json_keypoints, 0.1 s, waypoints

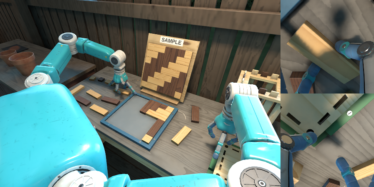R 543 -314 72, 1 0 -100, -33 94 0, 42, tips 0 -28 124, 96 0 108, 0 28 123, -94 0 111. L 446 265 15, 0 0 -100, -90 -44 0, 33, tips 0 24 124, 94 0 111, 0 -23 123, -96 0 108. Base. Camera 84 -448 588, 45 65 -60, 81 -59 -4
{"right": {"points": [542.4, -314.4, 191.6, 553.3, -343.3, 71.6, 532.9, -284.5, 71.6], "thumb": [0.0, -27.8, 123.6], "index": [95.8, 0.0, 108.4], "middle": [0.0, 27.7, 122.9], "ring": [-93.9, 0.0, 110.6]}, "left": {"points": [445.2, 264.9, 135.1, 421.6, 253.5, 15.1, 469.4, 276.6, 15.2], "thumb": [0.0, 23.5, 123.5], "index": [94.0, 0.0, 110.5], "middle": [0.0, -23.0, 123.3], "ring": [-96.3, 0.0, 108.3]}, "base": [0.0, 0.0, 0.000]}

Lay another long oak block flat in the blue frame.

{"right": {"points": [542.6, -313.7, 191.1, 553.4, -342.5, 71.1, 533.2, -284.1, 71.2], "thumb": [0.0, -27.6, 123.6], "index": [95.0, 0.0, 108.9], "middle": [0.0, 28.2, 122.7], "ring": [-96.9, 0.0, 107.7]}, "left": {"points": [446.3, 265.2, 135.7, 428.7, 256.6, 15.8, 462.5, 273.4, 15.6], "thumb": [0.0, 20.2, 121.7], "index": [93.4, 0.0, 111.2], "middle": [0.0, -18.9, 121.6], "ring": [-91.4, 0.0, 112.3]}, "base": [-1.0, 0.0, 0.000]}
